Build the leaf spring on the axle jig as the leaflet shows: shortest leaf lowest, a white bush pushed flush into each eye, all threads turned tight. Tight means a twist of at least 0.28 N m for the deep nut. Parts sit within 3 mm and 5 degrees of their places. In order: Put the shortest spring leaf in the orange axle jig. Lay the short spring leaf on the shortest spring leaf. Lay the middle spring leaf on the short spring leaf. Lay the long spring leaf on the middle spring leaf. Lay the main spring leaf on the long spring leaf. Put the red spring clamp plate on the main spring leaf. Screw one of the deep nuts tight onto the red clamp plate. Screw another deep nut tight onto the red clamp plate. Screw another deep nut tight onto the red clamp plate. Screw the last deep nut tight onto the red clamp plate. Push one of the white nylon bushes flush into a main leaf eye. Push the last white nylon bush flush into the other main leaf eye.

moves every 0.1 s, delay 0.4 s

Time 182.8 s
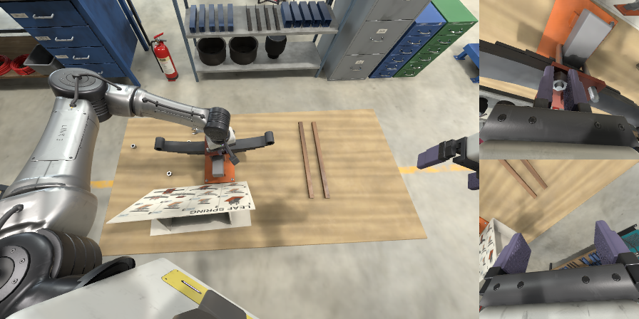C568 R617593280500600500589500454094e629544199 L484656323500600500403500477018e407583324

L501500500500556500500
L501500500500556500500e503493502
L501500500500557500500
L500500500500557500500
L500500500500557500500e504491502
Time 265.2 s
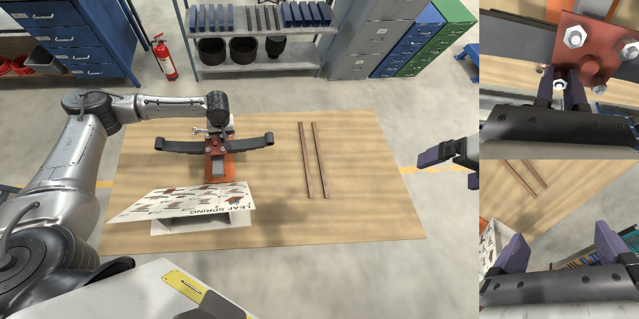C568 R617593280500600500589500454094e629544199 L484655338500600500400500500018e405595321

L501500500500555499500
L501500500500555500500
L501500500500554500500
L501500500500554500500e501493502
L501500500500555500500
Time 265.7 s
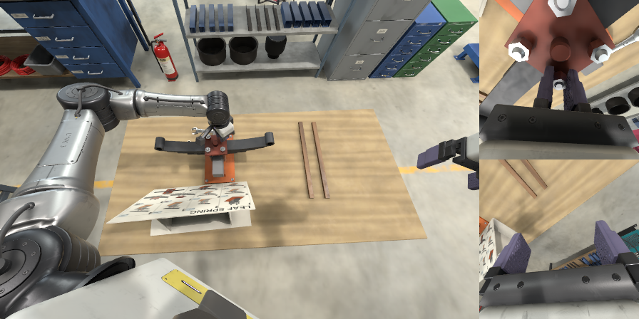C568 R617593280500600500589500454094e629544199 L484655338500600500445500584018e406591322

L501500500500555500500
L501500500500554500500
L501500500500554500500e501493502
L501500500500555500500
L501500500500555500500
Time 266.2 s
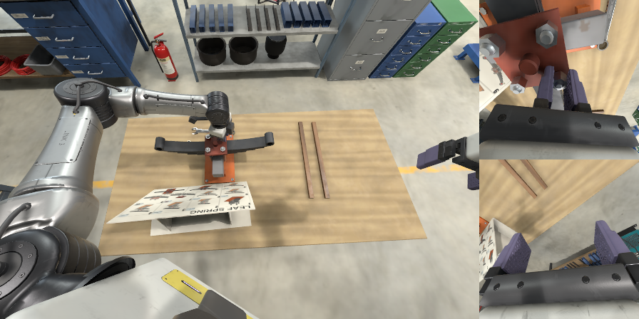C568 R617593280500600500589500454094e629544199 L484656338500600500541500591018e406588323

L501500500500554500500
L501500500500554500500e502493502
L501500500500555500500
L501500500500555500500
L501499500500554500500
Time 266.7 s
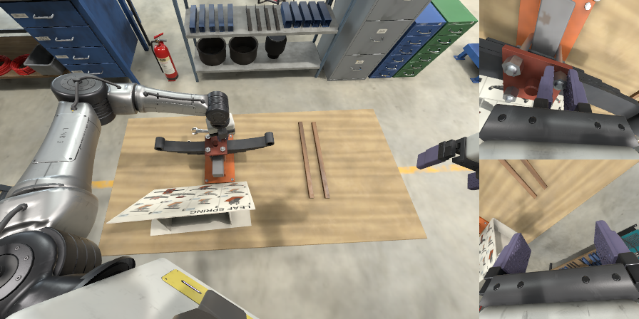C568 R617593280500600500589500454094e629544199 L484656338500600500600500505018e407585324

L501499500500554500500
L501499500500551500500e503493502
L501499500500533500500
hold
L501499500500502500500
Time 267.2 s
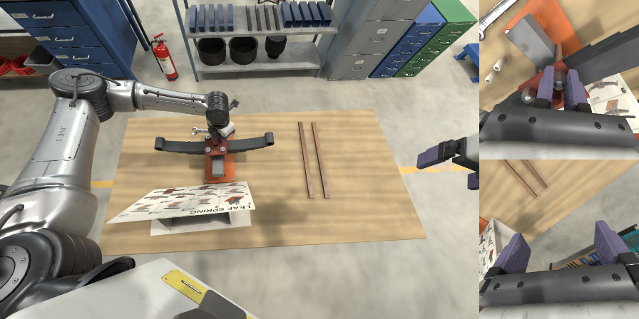C568 R617593280500600500589500454094e629544199 L484656338500600500566500425018e407583324

hold
hold
L501499500500499500510
L501499500500499500508
hold
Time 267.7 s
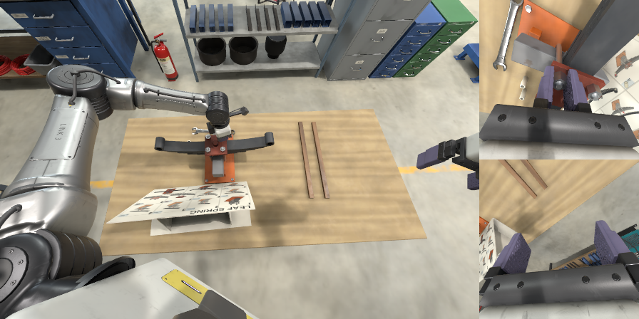C568 R617593280500600500589500454094e629544199 L484656338500600500532500405018e408581325

hold
L500500500
hold
L499501500500496500500
L499500500500478500500
L500500500500457500500
L500500500500447500500
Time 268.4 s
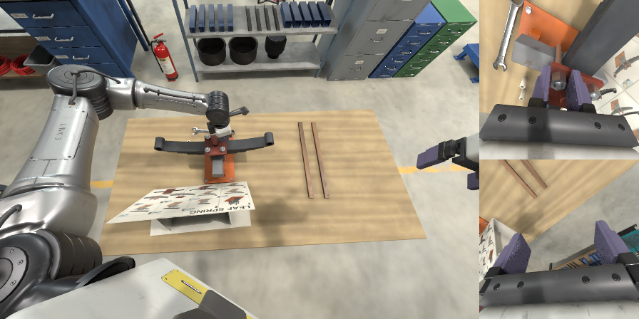C568 R617593280500600500589500454094e629544199 L484655338500600500532500405026e408581325

L500500500500445500500e499504499
L500500500500445500500
L500500500500445500500
L500500500500445500500e499504499
L500500500500446500500
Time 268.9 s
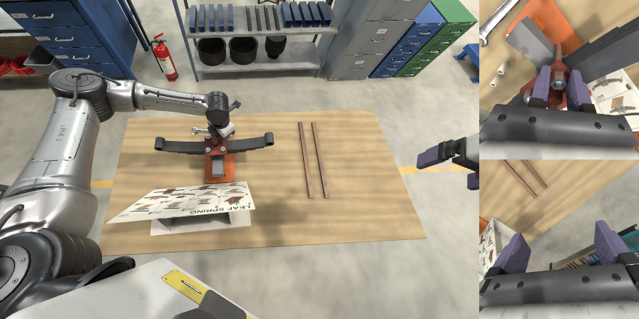C568 R617593280500600500589500454094e629544199 L484656338500600500575500434026e407583324

L500500500500446500500
L500500500500445500500
L500500500500445500500e499504499
L500500500500445500500
L500500500500445500500
